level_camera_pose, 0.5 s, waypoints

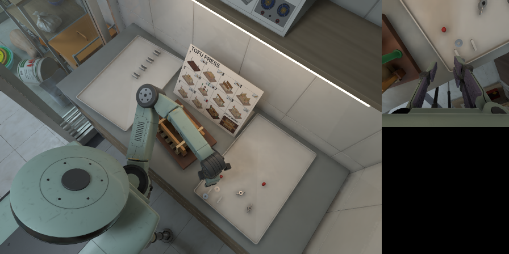R 81 1098 221, 0 100 1, 31 1 -95, 38. Base. Camera 1212, 1 92 39, 100 -1 0
R520775305500600501531501405038 B500500500

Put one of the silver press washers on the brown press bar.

R533792298500600500545500411038
